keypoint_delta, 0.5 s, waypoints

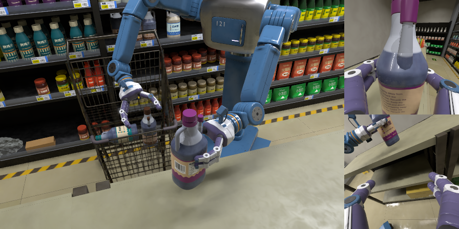R -126 580 798, 45 41 -79, -88 37 -30, 114, tips 0 -66 145, 12 65 147, -12 65 146. L 26 480 502, -80 4 -60, -60 -1 80, 73, tips 0 43 145, 12 -47 146, -12 -46 146. Camera 1499, -2 59 81, 100 3 0

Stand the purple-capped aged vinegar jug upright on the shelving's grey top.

R449492546483540490475572567t500500500i500500500m500500500 L505533487514495475503496504t500459487i500536493m500537493
